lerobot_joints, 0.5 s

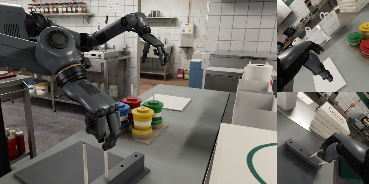R joints 71 67 -81 96 53 -55 70, 692 -257 156, 0 0 -100, 99 -17 0, 6, tips 25 40 122, 25 59 122, 6 67 124, -13 40 67. L joints 24 66 -6 102 66 -75 12, 610 407 241, -1 -1 -100, -98 17 1, 92, tips 17 8 123, 29 -101 125, 6 -101 125, -13 -40 66. Torso joints 762. Camera 923 -662 392, -33 91 -26, 94 34 1
{"right_j1.pos": 70.7, "right_j2.pos": 67.1, "right_j3.pos": -81.4, "right_j4.pos": 96.3, "right_j5.pos": 53.3, "right_j6.pos": -54.8, "right_j7.pos": 70.0, "right_grip.pos": 6, "right_thumb_x.pos": 25.2, "right_thumb_y.pos": 40.2, "right_thumb_z.pos": 122.0, "right_index_x.pos": 24.7, "right_index_y.pos": 59.0, "right_index_z.pos": 121.6, "right_middle_x.pos": 5.6, "right_middle_y.pos": 66.9, "right_middle_z.pos": 124.4, "right_ring_x.pos": -13.1, "right_ring_y.pos": 40.0, "right_ring_z.pos": 66.6, "left_j1.pos": 23.7, "left_j2.pos": 66.2, "left_j3.pos": -5.9, "left_j4.pos": 102.1, "left_j5.pos": 65.5, "left_j6.pos": -75.3, "left_j7.pos": 11.5, "left_grip.pos": 96, "left_thumb_x.pos": 16.8, "left_thumb_y.pos": 7.8, "left_thumb_z.pos": 123.5, "left_index_x.pos": 28.5, "left_index_y.pos": -100.7, "left_index_z.pos": 124.8, "left_middle_x.pos": 5.6, "left_middle_y.pos": -100.9, "left_middle_z.pos": 124.6, "left_ring_x.pos": -13.1, "left_ring_y.pos": -40.2, "left_ring_z.pos": 66.4, "t1.pos": 762.1}

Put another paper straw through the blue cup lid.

{"right_j1.pos": 72.8, "right_j2.pos": 68.6, "right_j3.pos": -79.6, "right_j4.pos": 97.9, "right_j5.pos": 56.4, "right_j6.pos": -57.5, "right_j7.pos": 68.0, "right_grip.pos": 0, "right_thumb_x.pos": 25.2, "right_thumb_y.pos": 46.3, "right_thumb_z.pos": 120.0, "right_index_x.pos": 24.7, "right_index_y.pos": 55.9, "right_index_z.pos": 120.5, "right_middle_x.pos": 5.6, "right_middle_y.pos": 67.6, "right_middle_z.pos": 124.4, "right_ring_x.pos": -13.2, "right_ring_y.pos": 40.0, "right_ring_z.pos": 66.2, "left_j1.pos": 23.6, "left_j2.pos": 66.2, "left_j3.pos": -5.8, "left_j4.pos": 102.1, "left_j5.pos": 65.6, "left_j6.pos": -75.2, "left_j7.pos": 11.5, "left_grip.pos": 96, "left_thumb_x.pos": 16.9, "left_thumb_y.pos": 7.8, "left_thumb_z.pos": 123.7, "left_index_x.pos": 28.5, "left_index_y.pos": -100.7, "left_index_z.pos": 124.8, "left_middle_x.pos": 5.6, "left_middle_y.pos": -100.9, "left_middle_z.pos": 124.5, "left_ring_x.pos": -13.3, "left_ring_y.pos": -40.3, "left_ring_z.pos": 66.3, "t1.pos": 762.1}
